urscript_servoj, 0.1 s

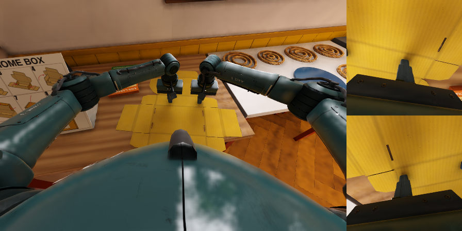R joints 71 24 -84 78 -110 81 -125, 535 -107 16, 8 1 -100, 2 100 1, 0. L joints 69 13 -80 71 66 -85 56, 534 41 16, 8 1 -100, 1 100 1, 0. Torso joints 373. Base. Head 3 55. Camera 100 4 491, 58 3 -81, 5 -100 0
servoj([1.2423, 0.4209, -1.4662, 1.3575, -1.9197, 1.4219, -2.1825]) # right
rq_move(255) # right
servoj([1.2080, 0.2252, -1.4050, 1.2328, 1.1437, -1.4902, 0.9843]) # left
rq_move(255) # left
set_torso([0.373])
set_base([0.000, 0.000, 0.0000])
set_head([0.0513, 0.9528])

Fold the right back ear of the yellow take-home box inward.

servoj([1.2330, 0.4321, -1.4720, 1.3731, -1.9175, 1.4249, -2.1761]) # right
servoj([1.1972, 0.2220, -1.4080, 1.2358, 1.1466, -1.4894, 0.9902]) # left
rq_move(254) # left
set_base([0.000, 0.000, 0.0001])
